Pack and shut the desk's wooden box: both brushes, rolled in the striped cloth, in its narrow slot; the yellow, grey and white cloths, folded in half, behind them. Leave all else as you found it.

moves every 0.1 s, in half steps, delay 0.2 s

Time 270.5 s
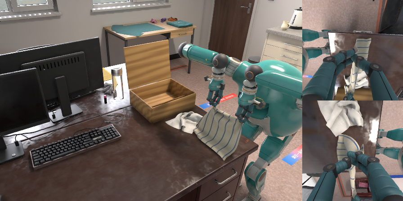C530 R584655509500600500583500556000t500501642i512495642m488502645e554605576 L610655472501600500416500445000t500504646i512496646m488495647e663600420

R522522516 L524522515
R526526517 L526526517
R526528517 L526528517
R524530515 L524530517
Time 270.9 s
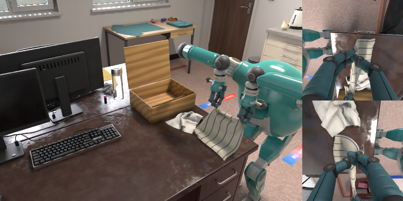C530 R588658512499600500583500556000t500501642i512495642m488502645e553606576 L614658475500600500416500445000t500504646i512496646m488495647e664600419

R524530517500500498500 L524530517
R524532517e500504500 L524532517
R524534517 L524534517
R524534515 L522534516
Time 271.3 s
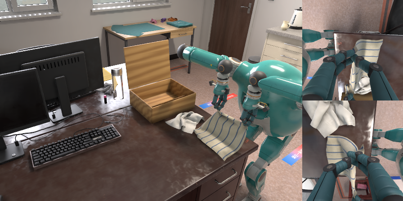C530 R594665515500600500583500556000t500501642i512495642m488502645e552609577 L620665478500600500417500445000t500504646i512496646m488495647e664602419

R519536512 L517536512
R512536509 L514538509
R508540506 L510538506e492508500
R507542505 L507540505
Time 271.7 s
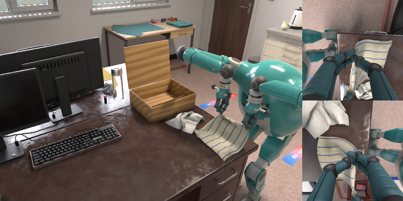C530 R599673519500600500583500556000t500501642i512495642m488502645e552611576 L625673482500600500417500445000t500504646i512496646m488495647e662604418

R507542503 L505542503
R504542501 L502544502
R500542500 L500542500
R496540499 L498540498
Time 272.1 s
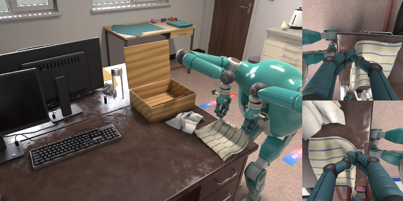C530 R600682520500600500583500556000t500501642i512495642m488502645e551616574 L627682483500600500417500445000t500504646i512496646m488495647e660608418

R493536497e497518497 L495536495
R492530494e499510496 L490530494
R492522494e498512498 L491522496
R493514497e498512500 L495516497
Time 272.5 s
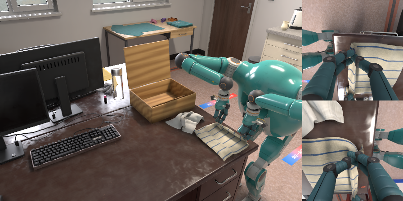C530 R600690520500600500583500556000t500501642i512495642m488502645e550621573 L626690482501600500416500445000t500504646i512496646m488495647e657613417

R496506499
R500504500
hold
hold
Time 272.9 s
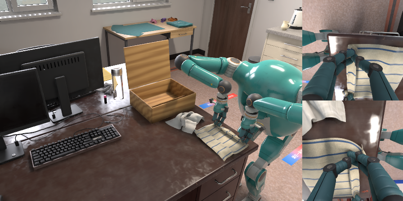C530 R598694519500600500583500556000t500501642i512495642m488502645e549623573 L625694482501600500416500445000t500504646i512496646m488495647e656615417

Rm500481489 Lt500472481i500521488m500523487
Rt500510492i500498497m500490493 Lt500482488i500512493m500514492
Rt500491500i500515502m500507499 Lt500503497i500495498m500496498
Rt500480503i500520504m500520502 Lt500518500i500483500m500484500
Rt500475505i500525505 Lt500521501i500480501m500481501
Rt500471506i500522506m500519501 Lt500518501
